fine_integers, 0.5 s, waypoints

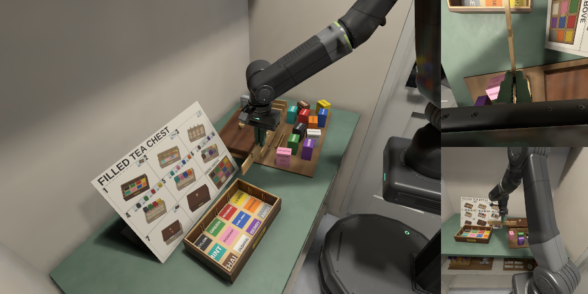R 559 170 159, 0 1 -100, 100 -9 0, 4. Base. Camera 348 755 667, 41 -65 -64, -89 -45 -11
55915,17012,15914,-23152,-21150,-100,416,0,0,0

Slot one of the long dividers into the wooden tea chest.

57533,37392,13162,-23907,-20079,-433,35,4,-13,0
